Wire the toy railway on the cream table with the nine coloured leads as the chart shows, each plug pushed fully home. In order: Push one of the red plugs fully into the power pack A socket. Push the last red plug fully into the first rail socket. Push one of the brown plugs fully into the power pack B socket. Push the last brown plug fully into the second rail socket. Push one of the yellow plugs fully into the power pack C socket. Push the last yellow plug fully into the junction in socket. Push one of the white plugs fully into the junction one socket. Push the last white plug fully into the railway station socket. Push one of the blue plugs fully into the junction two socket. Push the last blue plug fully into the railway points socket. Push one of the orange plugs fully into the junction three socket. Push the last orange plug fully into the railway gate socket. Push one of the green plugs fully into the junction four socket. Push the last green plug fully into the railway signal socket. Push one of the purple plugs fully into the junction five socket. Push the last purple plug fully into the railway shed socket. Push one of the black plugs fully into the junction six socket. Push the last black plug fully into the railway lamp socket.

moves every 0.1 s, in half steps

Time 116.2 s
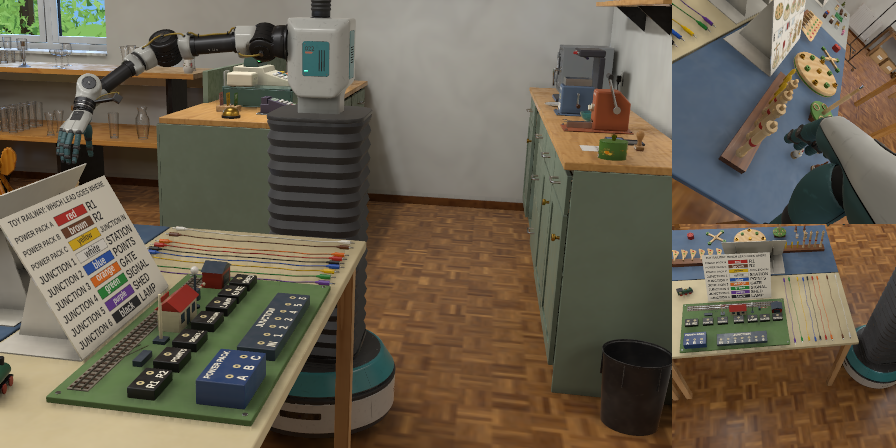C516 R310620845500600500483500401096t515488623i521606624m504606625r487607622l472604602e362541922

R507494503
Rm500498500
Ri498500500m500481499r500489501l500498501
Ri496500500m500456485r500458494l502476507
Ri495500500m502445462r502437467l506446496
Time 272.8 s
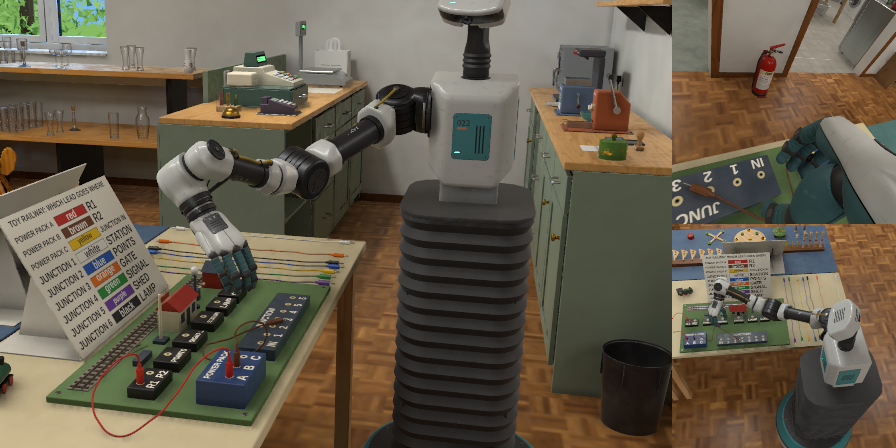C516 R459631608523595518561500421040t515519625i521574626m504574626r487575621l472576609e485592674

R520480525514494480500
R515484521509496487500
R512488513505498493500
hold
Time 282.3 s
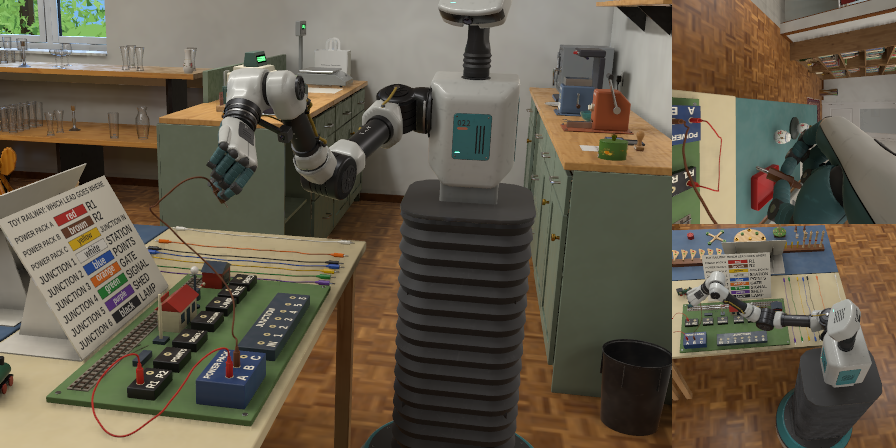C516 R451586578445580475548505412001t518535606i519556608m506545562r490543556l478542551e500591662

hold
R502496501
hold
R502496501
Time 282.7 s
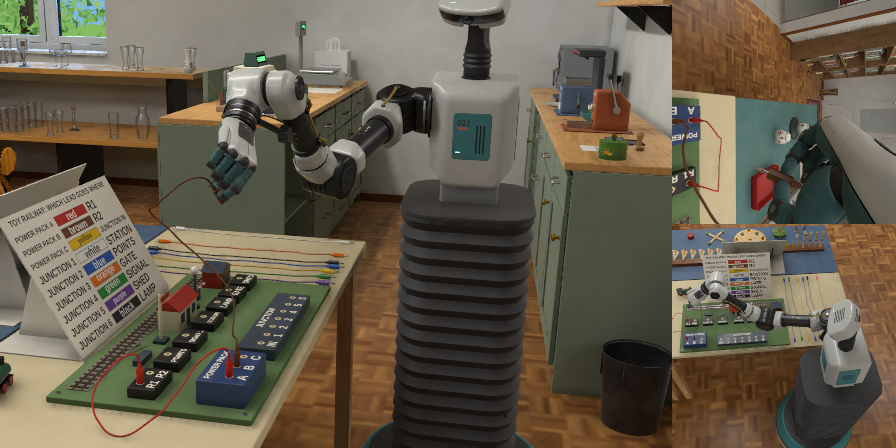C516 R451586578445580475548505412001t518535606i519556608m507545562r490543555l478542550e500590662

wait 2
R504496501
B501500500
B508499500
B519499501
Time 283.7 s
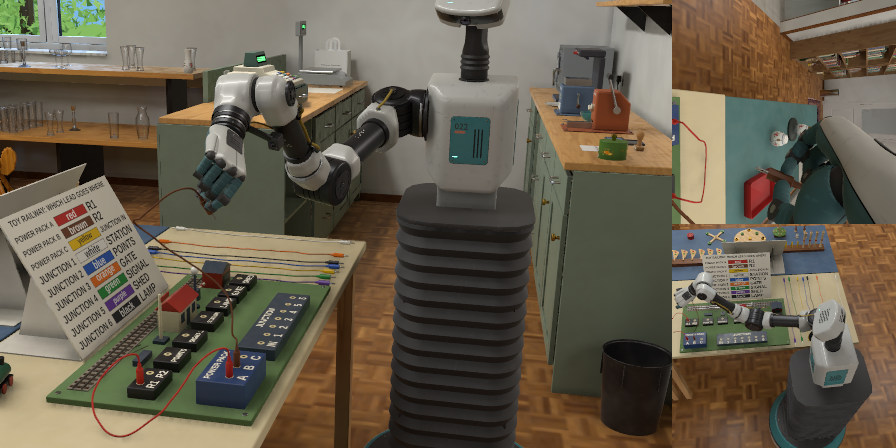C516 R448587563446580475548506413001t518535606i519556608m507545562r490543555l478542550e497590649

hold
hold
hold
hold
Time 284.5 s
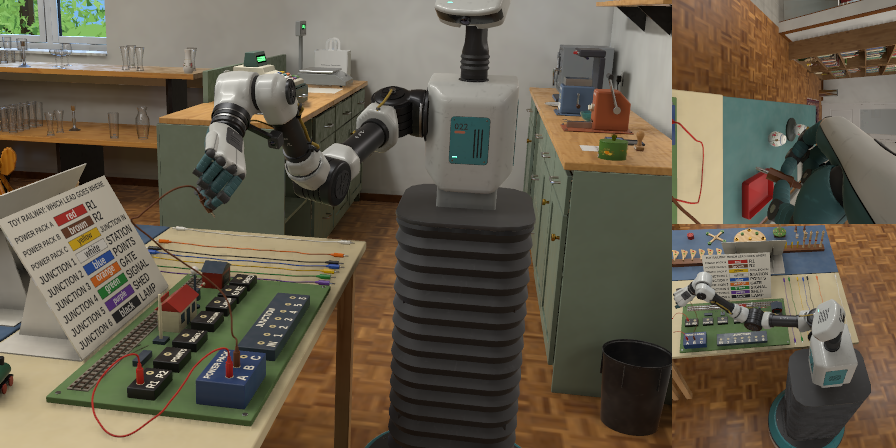C516 R448586563445580474548505413001t518535606i519556608m507545562r490543555l478542550e496590648

hold
hold
hold
hold
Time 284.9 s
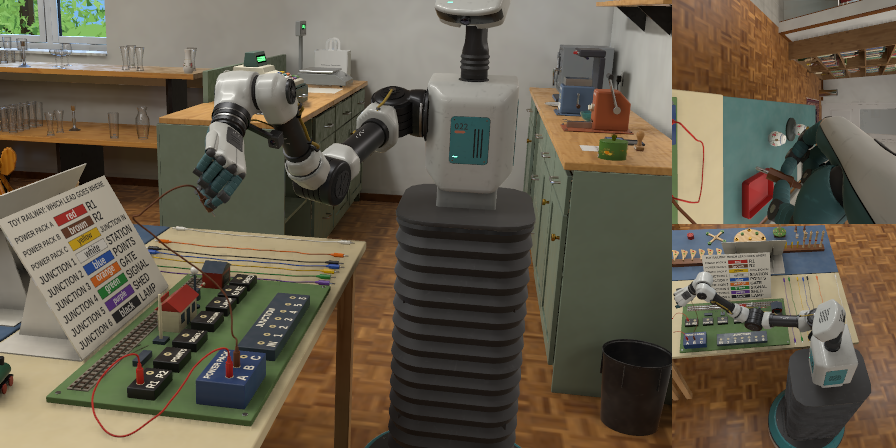C516 R448586563445580474548505413001t518535606i519556608m507545562r490543555l478542550e496590648

R497514492495500507500
R490534481491502513500
R484560468488504519500i502491494m500500501l500500501
R479570460484504524500i502492495
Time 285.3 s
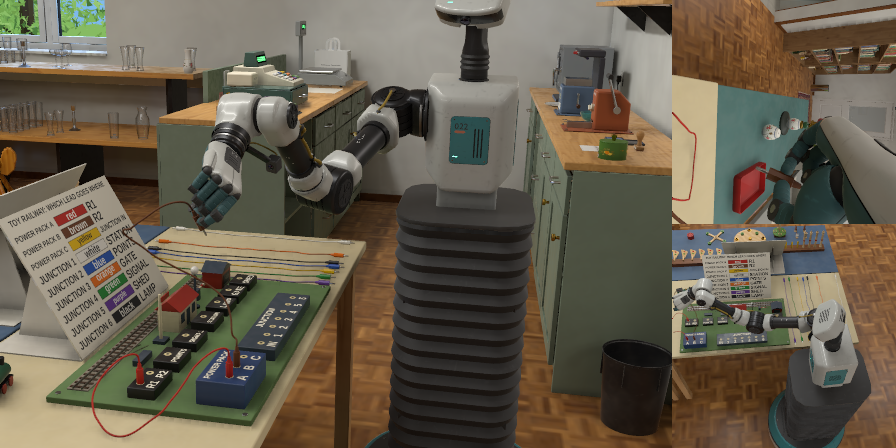C516 R445594558438573471546504412001t518535606i519555608m507545562r490543555l478542551e498595649

R476582456483504528500i502491494
R473584458480506531500t501509496i502490493
R472590461480506529500t501511495i502488492
R468592473483504528500t501513494i503487491
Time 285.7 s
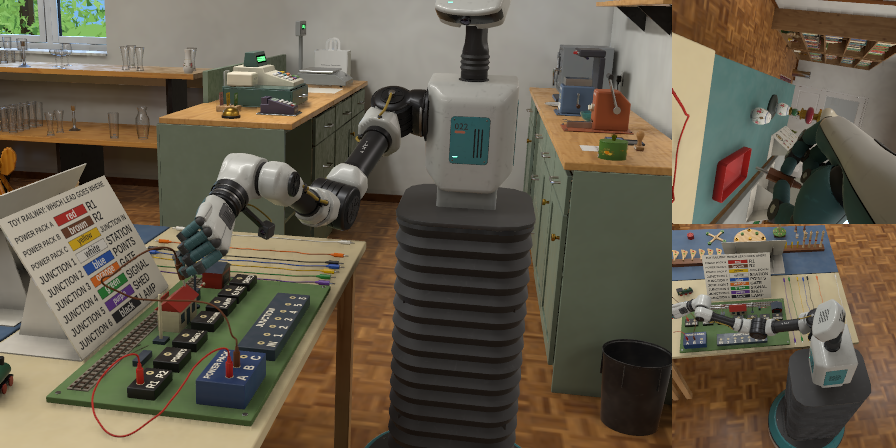C516 R438612549424555466542502409001t518535606i519555608m506545563r490543555l478542551e502604652

R462592494485502522500t501515493i503486490
R460590515489502517500t502516491i504484488
R458586535494502510500
R459580551t501514493i503486490
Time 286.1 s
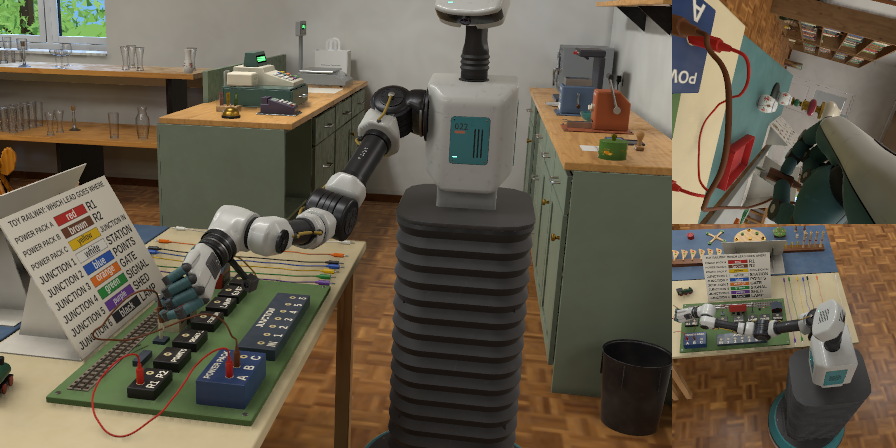C516 R429630553419545464541500409000t518535606i519555608m507545563r490543555l478542551e501611657

R459576557t501509496i502489493m500500499l501500499
R461574558497500501500t501506498i502492495
R465568551
R472564545t501507496
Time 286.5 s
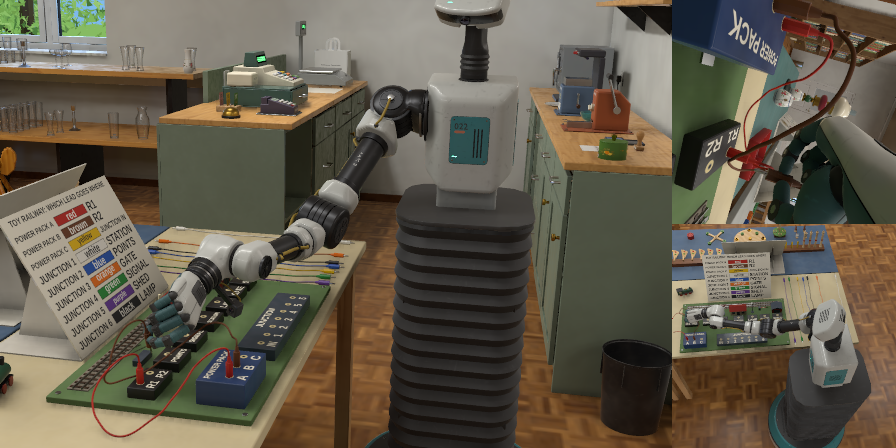C516 R422644562418545463541500409001t518535607i521555608m507545562r490543555l478542550e496618666

R483550528m500500501
R494542515
R500520504
hold
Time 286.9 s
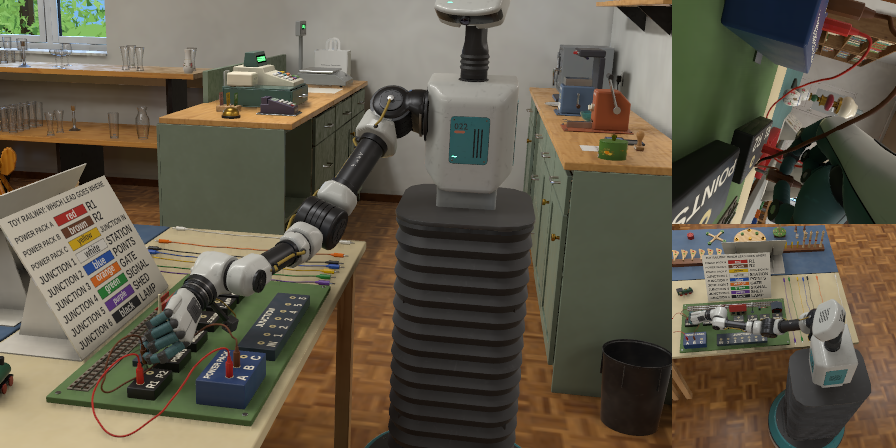C516 R419654566418544463541500409001t518534606i520555608m507545563r490543555l478542550e496619668

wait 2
R504496501
hold
R509498499
R512498496
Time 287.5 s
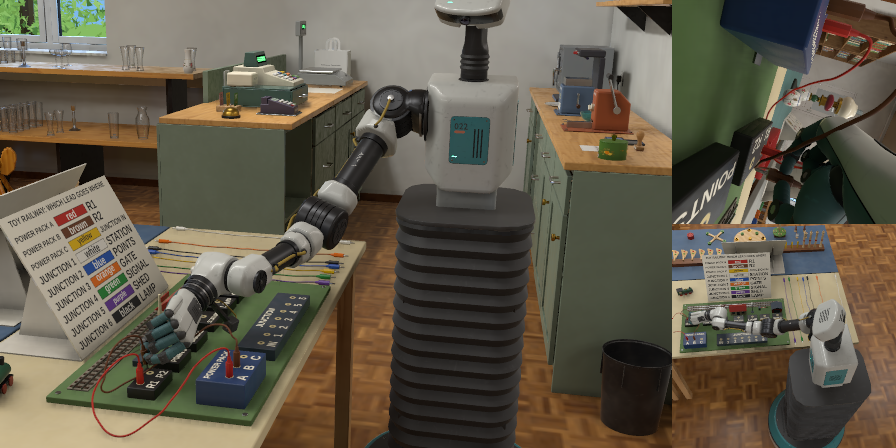C516 R420654566418545463541500409001t518534606i520555608m507545563r490543555l478542550e496619668

hold
hold
R503498503
R503500503
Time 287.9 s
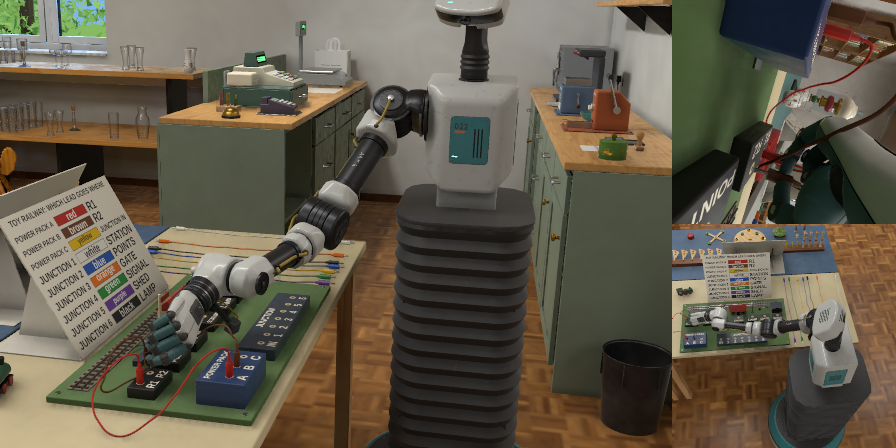C516 R420654565418544463541500409001t518534606i520555608m507545563r490543555l478542550e496619667

R503504503
R502502501
hold
R504496501t502507497l500500501
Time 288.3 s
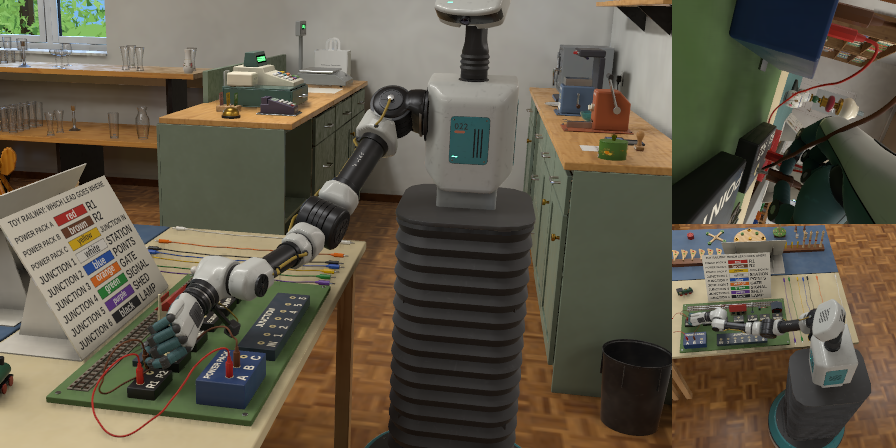C516 R420655565418544463541500409001t518534606i520555608m507545563r490543555l478542550e497619667

hold
hold
R504498506
R507502509
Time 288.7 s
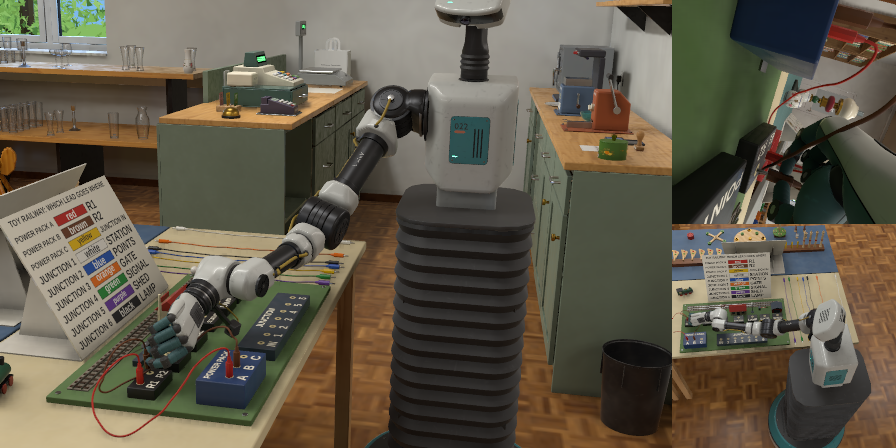C516 R421656565418544463541500409001t518534606i520555608m507545563r490543555l478542551e497619667

R507502509
R507502509t502509496i501491494
R506504507t502511495i501489493
R504506506t502513494i501487491
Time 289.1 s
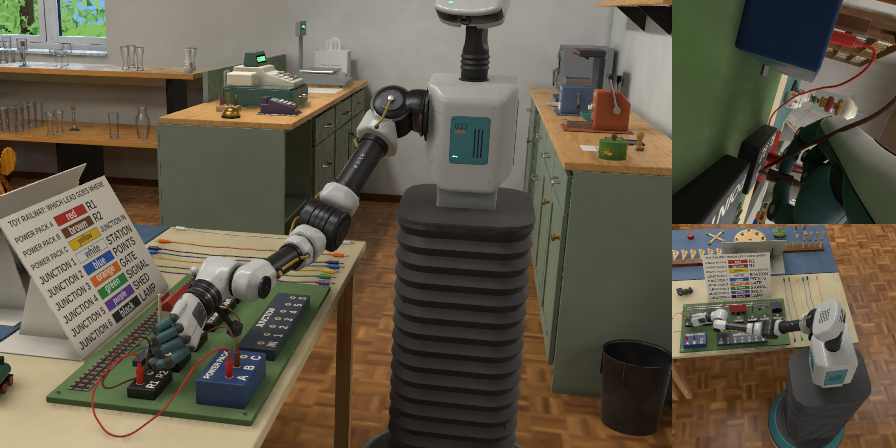C516 R421656566418544463541499409001t518535606i521556608m507545563r490543555l478542551e497621669

R502510505t502514493i501486490
R502512507t503516492i502484488
Rt504516491
hold
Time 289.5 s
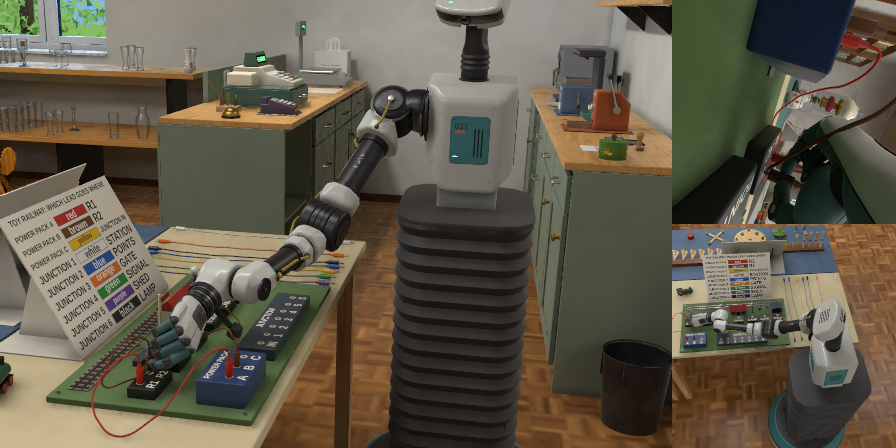C516 R421657566418544463541499409001t518535606i519556608m507545563r490543555l478542551e497621669

Ri504484489
hold
R503504503
R503506503503500499500
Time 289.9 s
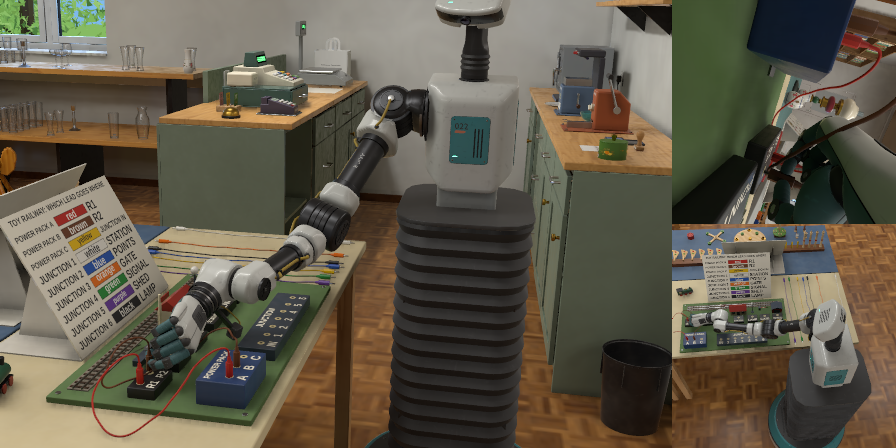C516 R421657566418544463541499409001t518535606i519556608m507545563r490543555l478542551e497620668

R503510503
R503514503
R503516503
R504520506
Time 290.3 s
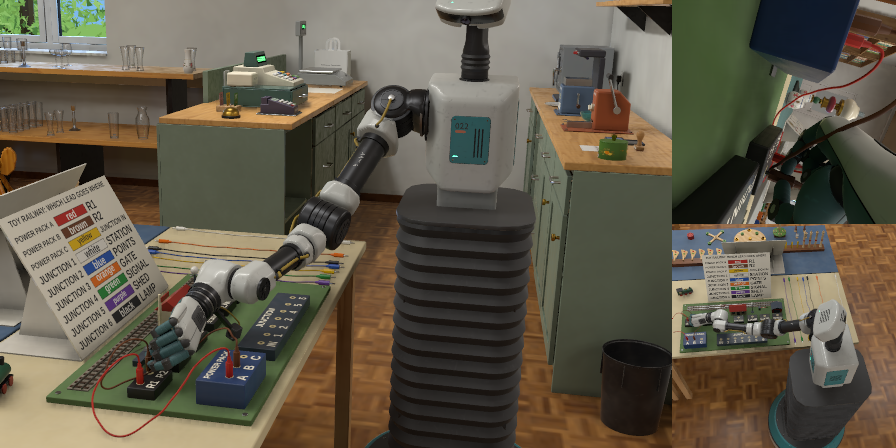C516 R421658566418544463541500409001t518535606i519556608m507545563r490543555l478542551e497620668

R504522506
R504524506
R504524506
R504518506
hold
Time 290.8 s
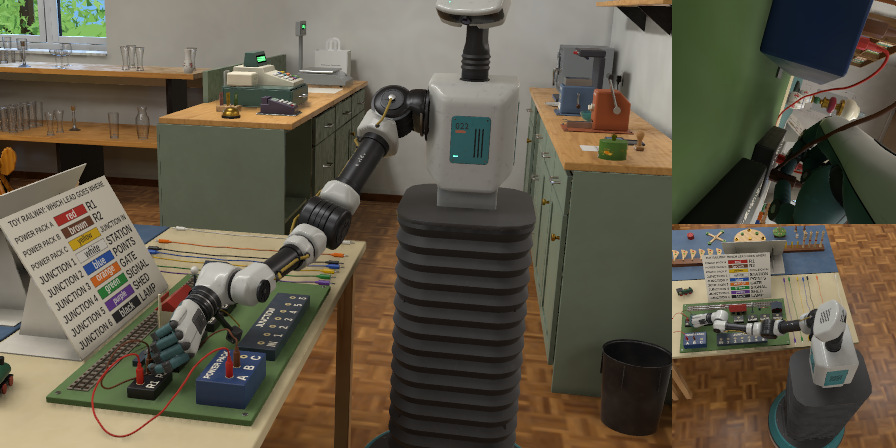C516 R421659566418544463541499409000t518535606i519556608m507545563r490543555l478542551e497619667

hold
R505506504t502508497i502491495
R504494501t500501500i500499500
R504492501503500499500t500498500i500502500
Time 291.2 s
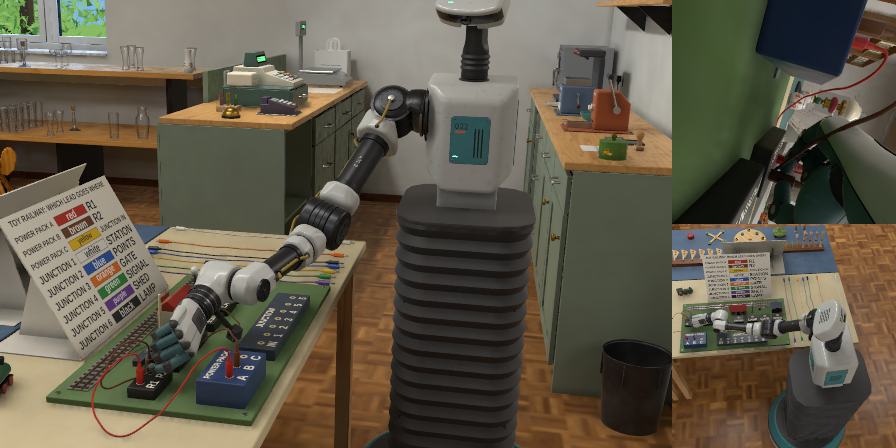C516 R421659566419545463541500409002t518534606i519556608m507545563r490543555l478542551e497620667

Rt500496501i499504500
Rt500493500i499509499m500499503r500499502l500499501
R505492504t500492501i499509499m500499506r500498506l501498504
R520486510t500497500i500505500r500499504l500499503
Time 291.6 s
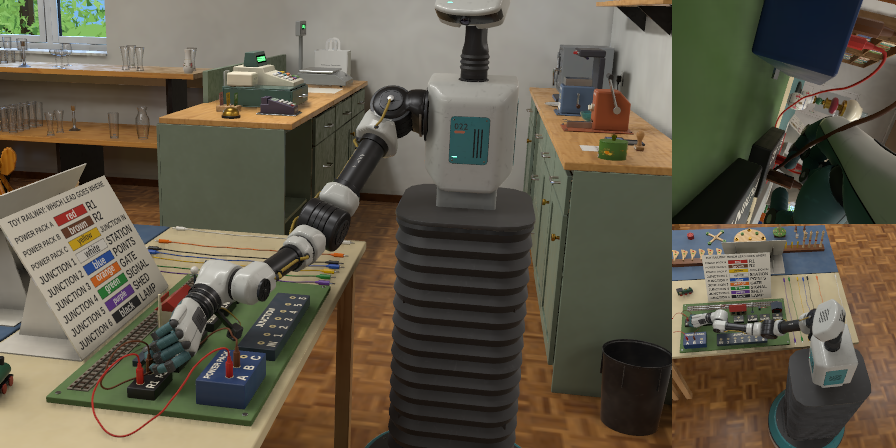C516 R422658566419546464541500409014t518526607i518565607m507544567r490541559l478541554e497620668

R536476518t500501500i500501501m500500506r500497504l501498505
R547468522m500500505r500499505l500500503
R549458523m500499505l500500502
R542442518r500501503l500500502
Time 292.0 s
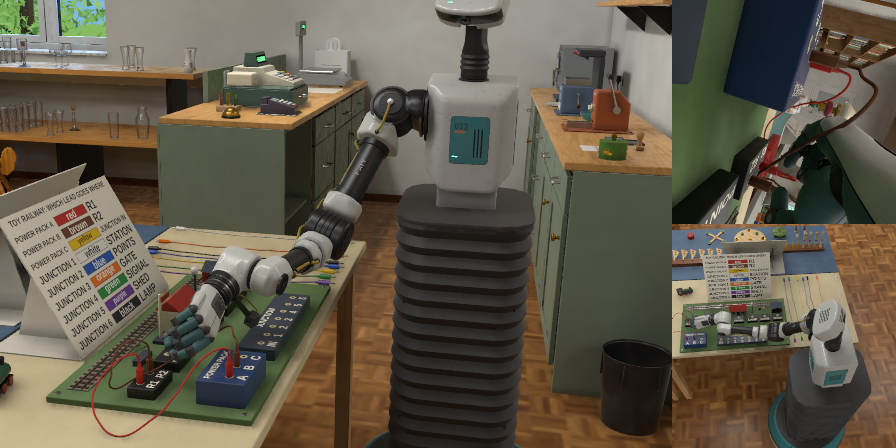C516 R430652571419545464541500409011t518528606i518565608m507543573r490540565l478540557e499628676

R532424512r500500502
R521414508
R516414508l501500501
R510428506
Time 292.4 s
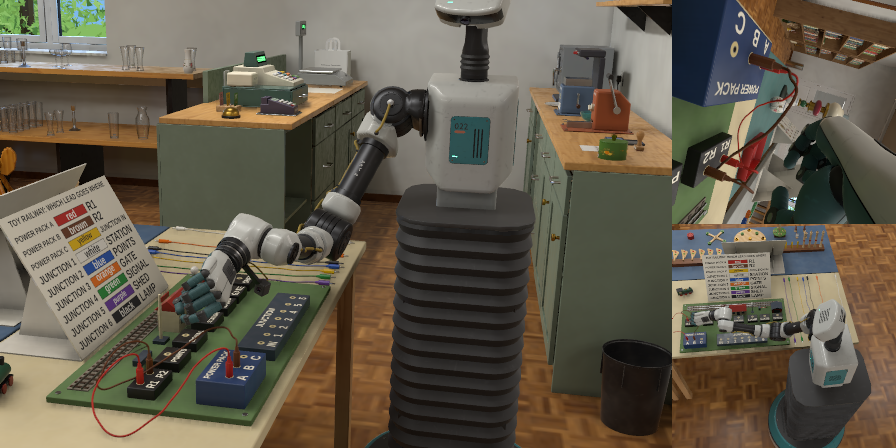C516 R434636572419545463541500409011t518529606i518565608m507543574r490540566l479540559e499629679

R509448505l501499501
R506470502
hold
hold
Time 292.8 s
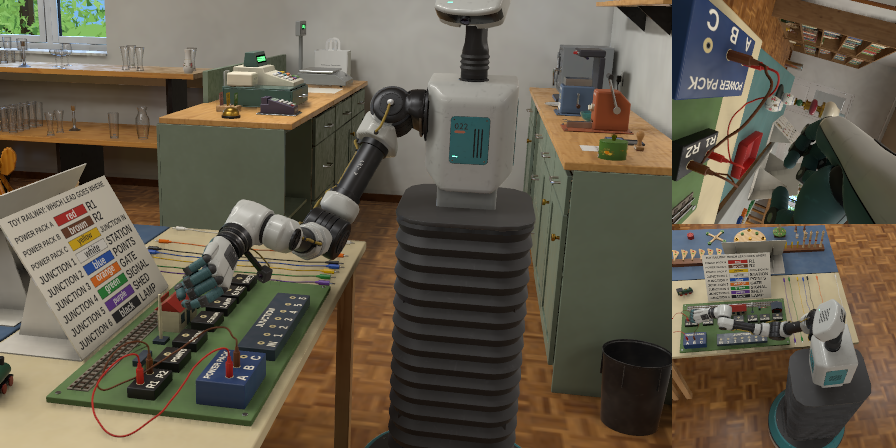C516 R435631572419545464541501409011t518529606i518565608m507543574r490540566l479539560e498628679

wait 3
Rt500497504i498504505
Rt500487514i497516515
Rt499472518i497531516
Rt500468512i499533508
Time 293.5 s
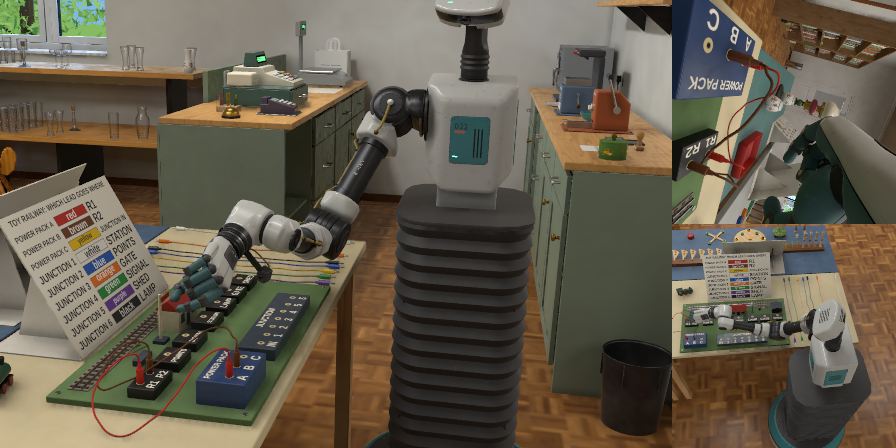C516 R435631572419545464541500409034t518515621i514584624m507543574r490540566l479539560e498628679

Rt498474503
Rt498486498i501509498
Rt498494498
hold
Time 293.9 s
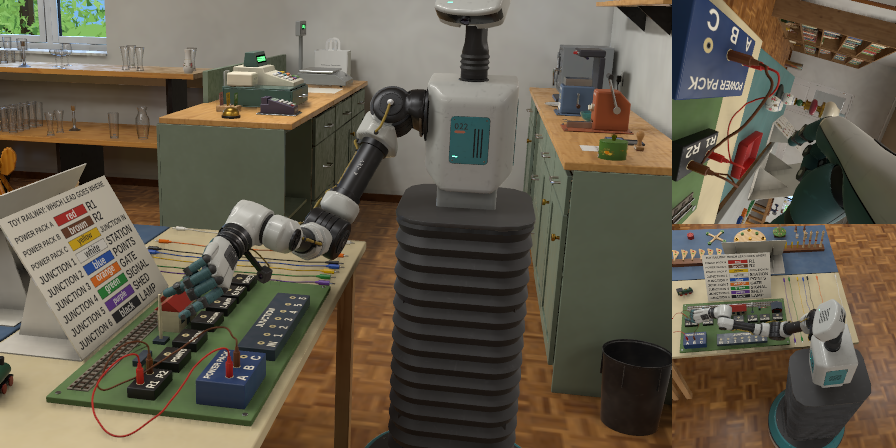C516 R435631572419545464541500409070t515489623i515605624m507543574r490540566l479539560e498628679

hold
R507492509500502494500t500501501i500498501
R511490515502504484500t500504502i500495502
R515488523503508475500
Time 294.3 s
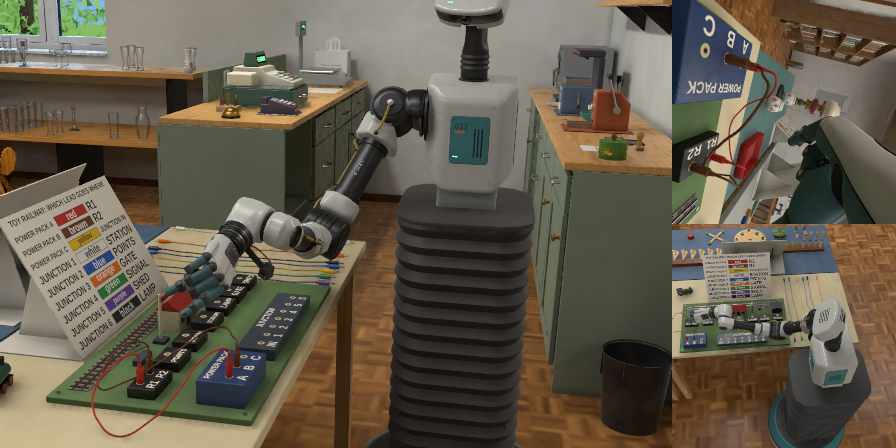C516 R436631574421550465540499408069t515489623i515604624m507543574r490540566l479539560e497628680

R516488525503510469500t500507501i500496501
R518488531505512465500t500504501i500496501
R518488531506512464500t500507502i500494502m500500499r500500499l500500499
R518488531504512463500t500502500i500497500m500501500r500501500l499500500
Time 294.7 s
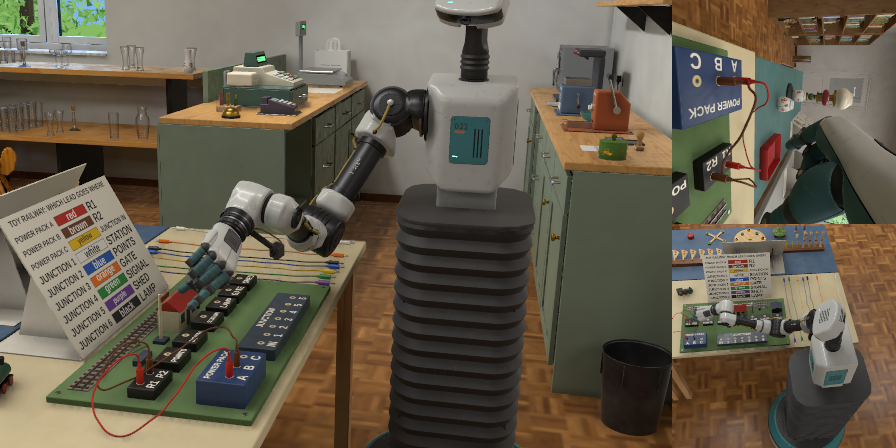C516 R439630580432568472532493405060t515496625i515598626m507543574r490540566l479539559e494627681

R517488528504512463500t500506499i500494499l500500501
R517488528504512461500t500501500i500499500r500500499l500501500
R515488527504512461500t500510501i500490501m500500497r500500497l501500497
R514488529504512461500t500501499i500497499m500499500r500499500l501500500
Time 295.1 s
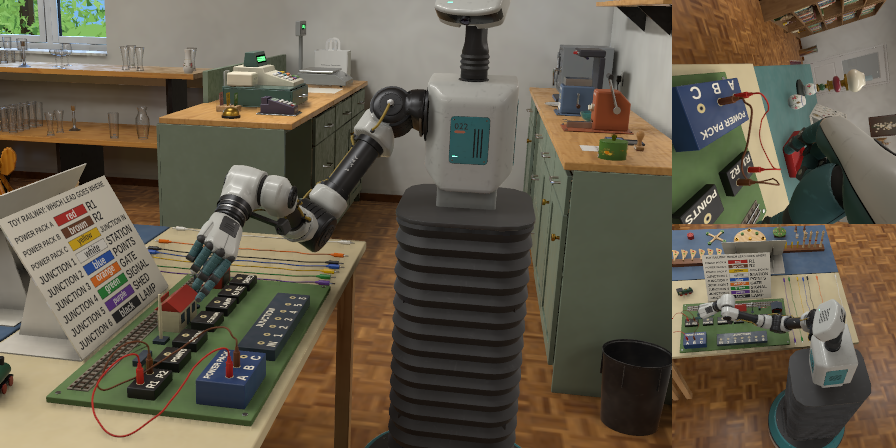C516 R443629585450584479521489403052t515502626i515592627m507544573r490540565l479539559e488624683

R514490529506512464500t500505498i500496498r500500501l500500501
R517490528506512464500t500503498i500499498m500500502
R517490528504512463500t500502500i500501500
R514490529504512461500t501514500i501487500m500500498r500500498l500500498
